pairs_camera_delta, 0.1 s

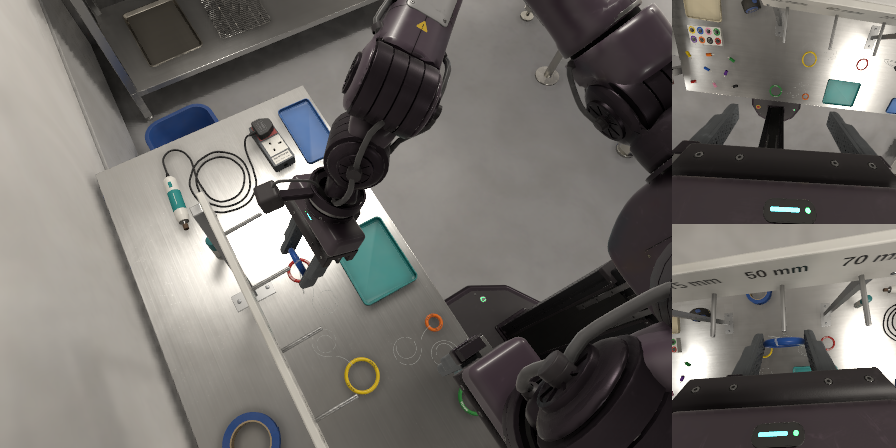R -51 53 618, -36 63 68, -49 -75 44, 49. L 136 177 389, 1 40 92, -51 -78 35, 110. Camera 1799, -1 -40 -92

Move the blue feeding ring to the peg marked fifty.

R: position x=-18 y=+11 z=-1 grip=-10 | L: position x=+0 y=+0 z=+0 rotation rx=+0.1 ry=-0.1 rz=+0.0
